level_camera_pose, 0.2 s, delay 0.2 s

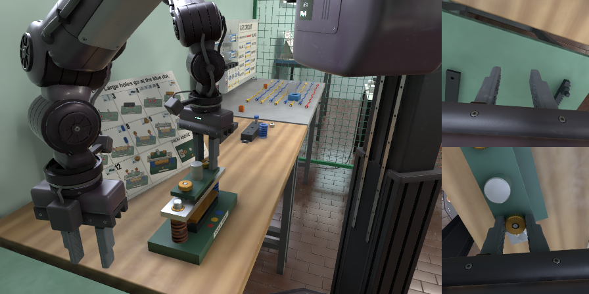R -31 296 621, 0 100 0, -82 0 57, 27. L -189 326 360, 0 100 0, 99 0 -17, 38. Base. Camera 427, 0 39 92, 100 0 0
R492574405500600500418500557027 L453582340500600500599500483038 B500500500

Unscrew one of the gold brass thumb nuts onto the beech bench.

R492574405500600500403500474017
